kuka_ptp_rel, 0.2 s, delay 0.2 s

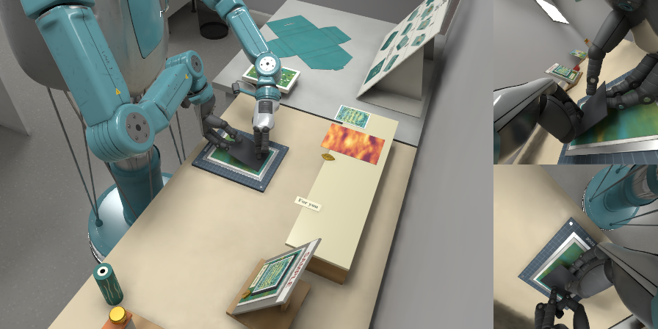R joints 32 34 -82 118 3 -91 -78, 357 -163 46, 87 -28 -41, -37 19 -91, 12, tips 15 33 124, 24 61 125, 6 60 125. L joints 49 -5 -80 46 117 -29 -82, 422 -182 29, 3 -41 -91, -7 91 -41, 0, tips 21 -44 80, 17 -48 125, 6 -43 74. Torso joints 388. Base. Camera 441 -908 764, -5 68 -73, 99 10 3

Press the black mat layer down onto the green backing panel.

R: PTP_REL {A1 1.10, A2 0.28, A3 2.23, A4 -0.15, A5 6.89, A6 0.15, A7 -2.17}
R: GRIP(15.6)
R: SET_index({index_x -0.3, index_y -2.7, index_z 1.2})
R: SET_middle({middle_x 1.0, middle_y 1.2, middle_z 0.2})
L: PTP_REL {A1 -0.22, A2 -0.40, A3 0.37, A4 -0.80, A5 0.13, A6 -0.27, A7 -0.70}
